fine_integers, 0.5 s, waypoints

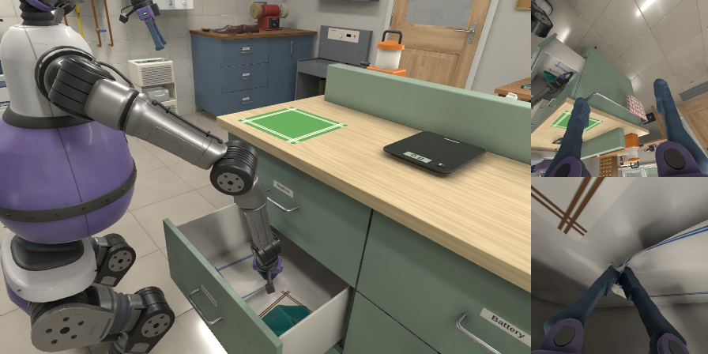R 463 -349 397, 33 29 -90, -67 75 0, 2. L 422 239 1058, 30 -16 -94, 47 88 0, 100. Camera -92 -981 1222, 56 68 -47, 78 -63 3
46276,-34879,39707,-9670,25312,2242,152,42195,23908,105844,6733,27175,-1225,10000

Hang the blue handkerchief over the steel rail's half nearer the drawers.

38147,-28948,54742,-9989,26020,1891,0,42243,23870,105846,6714,27178,-1197,10000
